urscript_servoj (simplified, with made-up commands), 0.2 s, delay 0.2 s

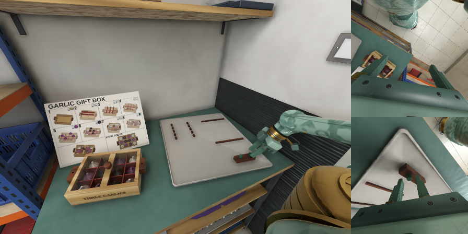R joints 97 115 -110 89 136 -68 -53, 271 -636 55, 35 23 -91, -54 84 1, 31. L joints 139 41 -77 117 -95 136 -144, 310 155 417, 0 0 -100, 0 100 0, 110. Torso joints 277. Base. Head -40 32. Camera 160 -58 534, 65 -55 -53, -65 -76 0
right: servoj([1.7011, 2.0143, -1.9129, 1.5456, 2.3790, -1.1919, -0.9287])
right: rq_move(182)
left: servoj([2.4238, 0.7097, -1.3457, 2.0428, -1.6665, 2.3792, -2.5137])
left: rq_move(0)
set_torso([0.277])
set_base([0.000, 0.000, 0.0000])
set_head([-0.7014, 0.5551])

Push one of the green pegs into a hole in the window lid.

right: servoj([1.7125, 2.0001, -1.9587, 1.5306, 2.3777, -1.1525, -0.9610])
